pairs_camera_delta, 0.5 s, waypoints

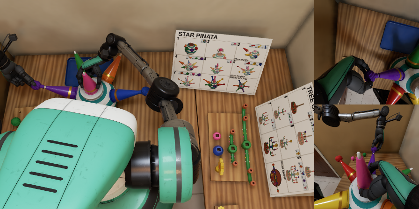R -283 -82 1220, -8 89 44, -99 -12 6, 48, tips 15 15 124, 24 78 125, 7 79 125, -10 43 56, -22 42 51. L -533 -88 1244, 71 66 26, 36 -3 -93, 29, tips 15 -25 124, 24 -69 125, 6 -68 125, -10 -43 55, -22 -42 51. Base. Camera 1312, 0 -38 -92

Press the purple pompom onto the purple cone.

R: position x=+1 y=+2 z=+3 rotation rx=+0.0 ry=+0.2 rz=-0.1 grip=-15 thumb thumb_x=+1 thumb_y=+27 thumb_z=-5 index index_x=-1 index_y=-13 index_z=-2 middle middle_x=-1 middle_y=-12 middle_z=-3 ring ring_x=+0 ring_y=+0 ring_z=+0 little little_x=+0 little_y=+0 little_z=+0 | L: position x=+12 y=+2 z=+5 grip=-15 thumb thumb_x=+4 thumb_y=-30 thumb_z=-11 index index_x=-2 index_y=+15 index_z=-4 middle middle_x=+0 middle_y=+13 middle_z=-5 ring ring_x=+0 ring_y=+0 ring_z=+0 little little_x=+1 little_y=+0 little_z=+1
